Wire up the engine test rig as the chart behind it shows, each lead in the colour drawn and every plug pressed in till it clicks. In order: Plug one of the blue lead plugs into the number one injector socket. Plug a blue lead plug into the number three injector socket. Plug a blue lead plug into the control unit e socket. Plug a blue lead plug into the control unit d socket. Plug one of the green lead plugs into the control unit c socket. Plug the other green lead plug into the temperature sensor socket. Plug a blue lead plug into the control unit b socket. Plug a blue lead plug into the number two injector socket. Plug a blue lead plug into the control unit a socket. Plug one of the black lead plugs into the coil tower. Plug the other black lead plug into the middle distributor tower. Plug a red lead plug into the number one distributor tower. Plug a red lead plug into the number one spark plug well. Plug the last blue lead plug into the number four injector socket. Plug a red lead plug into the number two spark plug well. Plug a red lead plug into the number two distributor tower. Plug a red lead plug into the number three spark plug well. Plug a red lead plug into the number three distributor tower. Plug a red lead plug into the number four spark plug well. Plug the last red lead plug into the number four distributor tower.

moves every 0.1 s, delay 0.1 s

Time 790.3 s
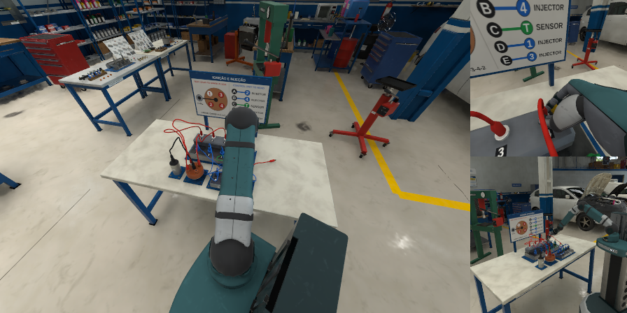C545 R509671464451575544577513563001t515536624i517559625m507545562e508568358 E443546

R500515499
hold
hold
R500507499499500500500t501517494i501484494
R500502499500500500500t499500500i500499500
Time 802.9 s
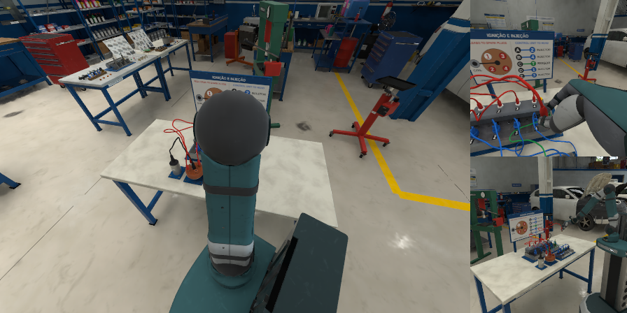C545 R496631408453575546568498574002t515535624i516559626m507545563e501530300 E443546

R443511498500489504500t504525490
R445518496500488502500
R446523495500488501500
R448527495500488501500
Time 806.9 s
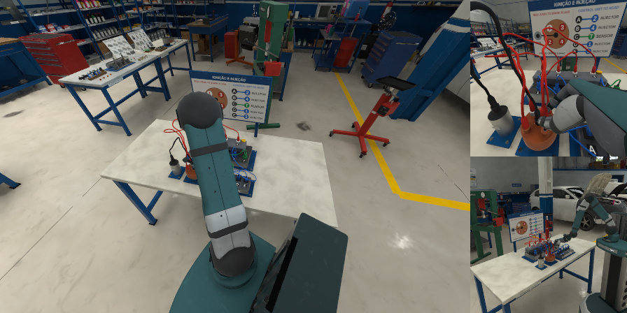C545 R449666405437573526539501592003t515534624i516559626m507545563e483547335 E443546

hold
hold
hold
hold
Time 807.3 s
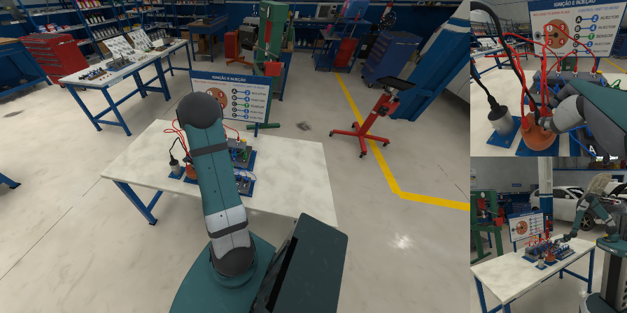C545 R449666405437573526539501592003t514534624i516559626m507545563e483547335 E443546

hold
hold
Rt502513497
hold
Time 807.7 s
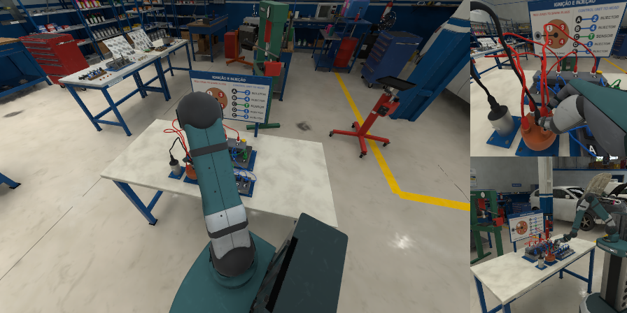C545 R449666405437573526539501592003t514534624i516559626m507545563e483547335 E443546

hold
hold
hold
hold
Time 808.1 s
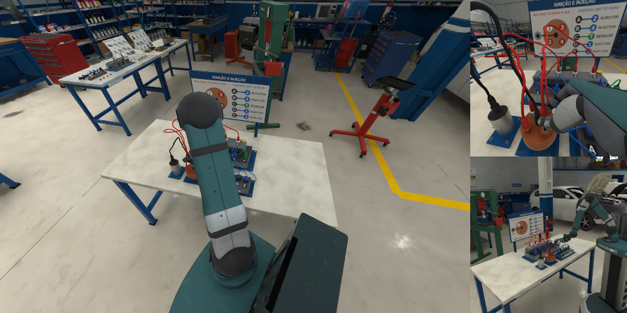C545 R449666405437573526539501592003t515534625i516559626m507545563e483547335 E443546

hold
hold
hold
hold
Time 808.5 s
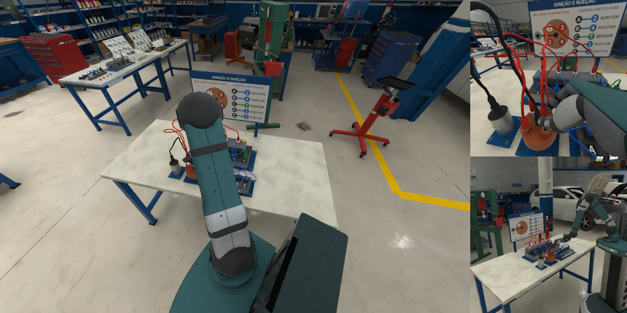C545 R449666405437573526539501592003t515534625i516559626m507545563e483547335 E443546

hold
hold
hold
hold
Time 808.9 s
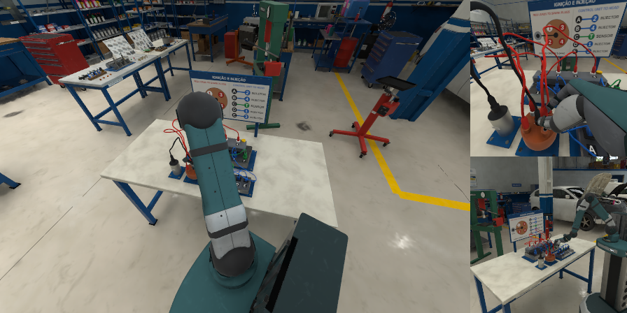C545 R449666405437573526539501592003t515534625i516559626m507545563e483547335 E443546

hold
hold
hold
hold
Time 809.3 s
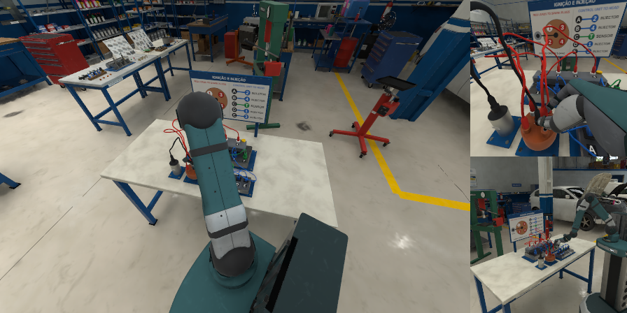C545 R449666405437573526539501592003t515534625i516559626m507545563e483547335 E443546

hold
hold
hold
hold
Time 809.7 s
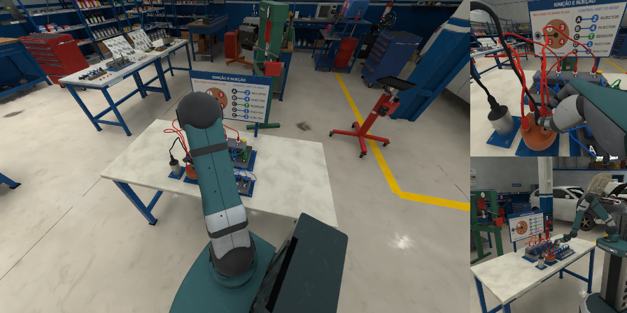C545 R449666405437573526539501592003t515534625i516559626m507545563e483547335 E443546

hold
hold
hold
hold
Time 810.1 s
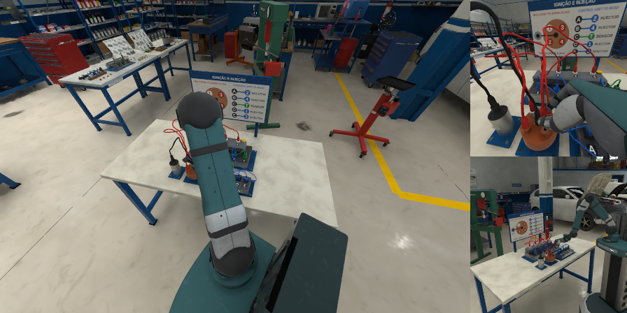C545 R449666405437573526539501592003t515534625i516559626m507545563e483547335 E443546

hold
hold
hold
hold
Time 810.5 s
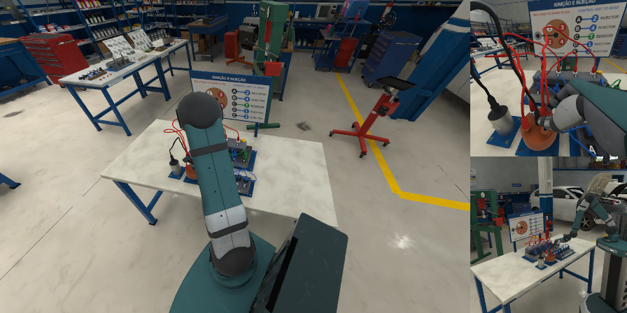C545 R449666405437573526539501592003t515534625i516559626m507545563e483547335 E443546

hold
hold
hold
Rt501513495i502488496
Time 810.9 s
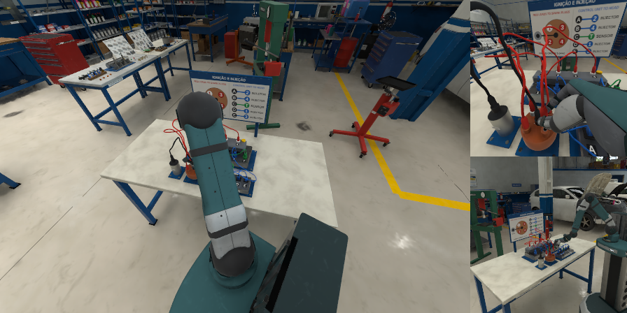C545 R449666405437573526539501592003t515534625i516559626m507545563e483547335 E443546

hold
hold
hold
hold
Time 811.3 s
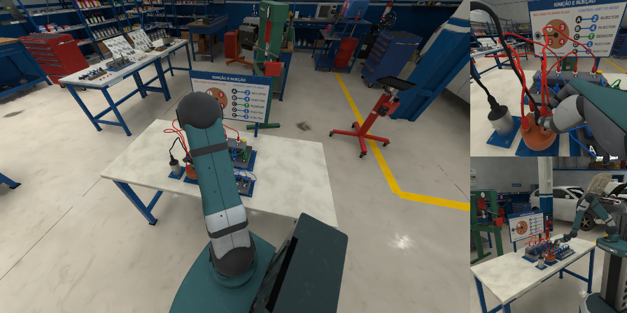C545 R449666405437573526539501592003t515535624i516559626m507545563e483547335 E443546

hold
hold
hold
hold
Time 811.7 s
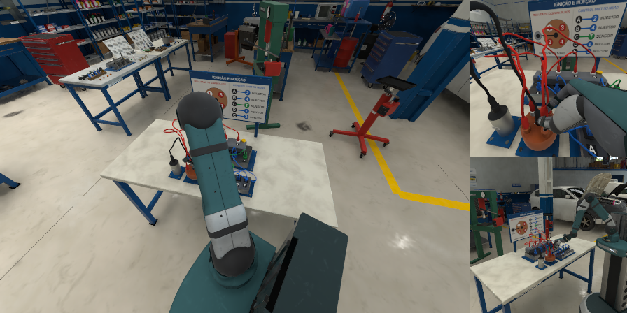C545 R449666405437573526539501592003t515535624i516560626m507545563e483547335 E443546

hold
hold
hold
hold
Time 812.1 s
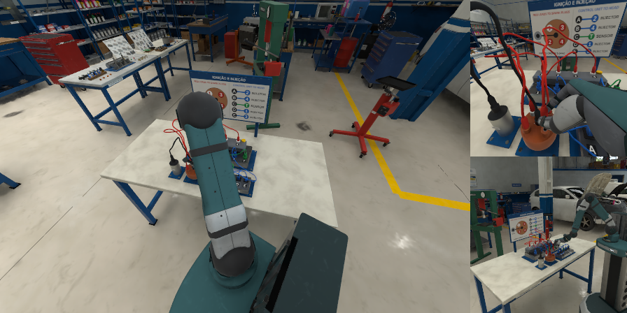C545 R449666405437573526539501592003t515535624i516560626m507545563e483547335 E443546

hold
hold
hold
hold
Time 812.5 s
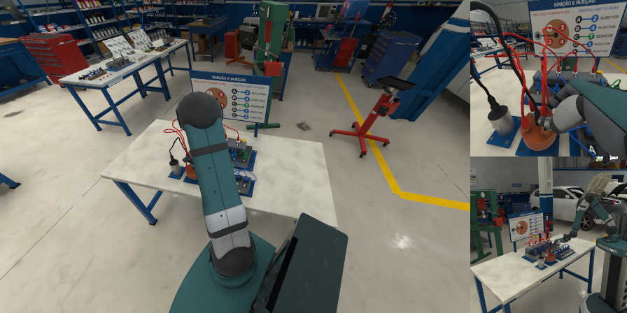C545 R449666405437573526539501592003t515535624i516560626m507545563e483547335 E443546

hold
hold
hold
hold
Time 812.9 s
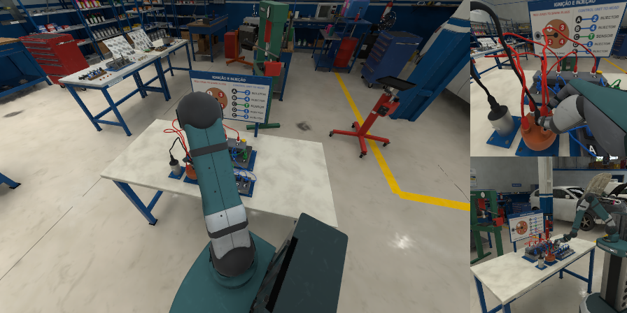C545 R449666405437573526539501592003t515535624i516560626m507545563e483547335 E443546

hold
hold
hold
hold
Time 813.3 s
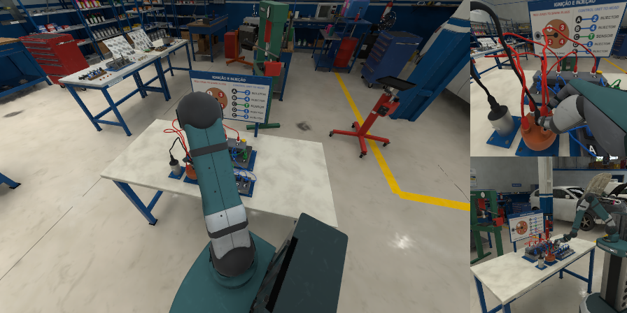C545 R449666405437573526539501592003t515535624i516560626m507545563e483547335 E443546

hold
hold
hold
hold
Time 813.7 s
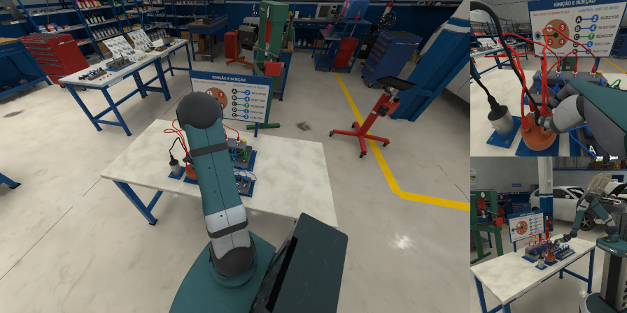C545 R449666405437573526539501592003t515535624i516560626m507545563e483547335 E443546

hold
hold
hold
hold
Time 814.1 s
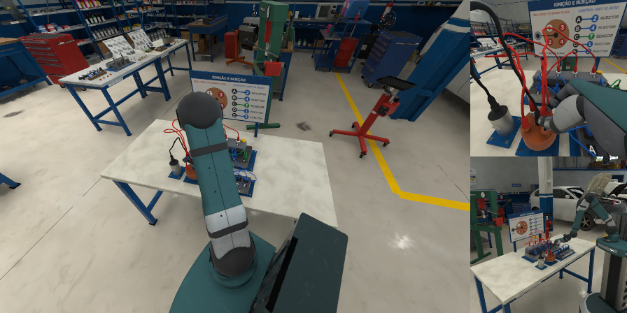C545 R449666405437573526539501592003t515535624i516560626m507545563e483547335 E443546

hold
hold
hold
hold
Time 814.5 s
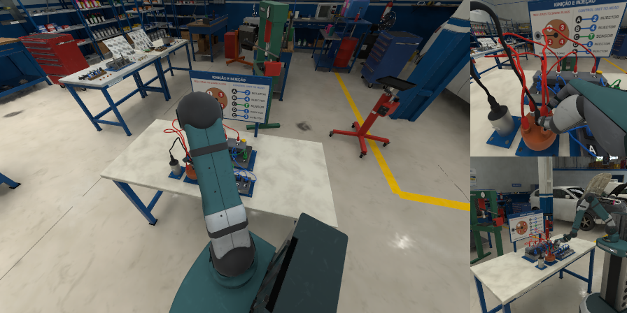C545 R449666405437573526539501592003t515535624i516560626m507545563e483547335 E443546

hold
hold
hold
hold
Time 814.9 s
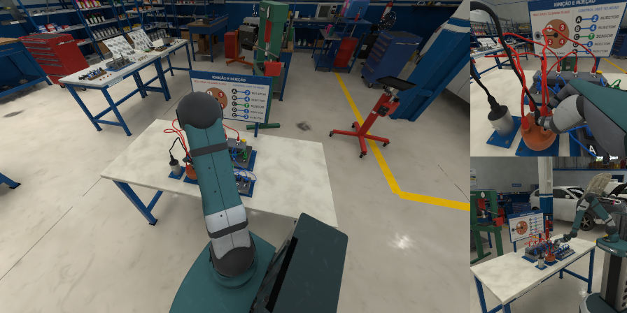C545 R449666405437573526539501592003t515535624i516560626m507545563e483547335 E443546

hold
hold
hold
hold
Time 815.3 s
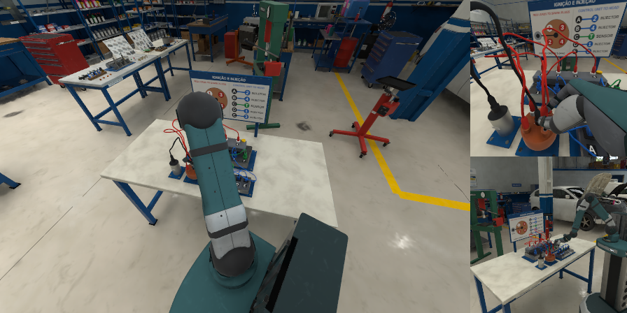C545 R449666405437573526539501592003t515535624i516560626m507545563e483547335 E443546

hold
hold
hold
hold
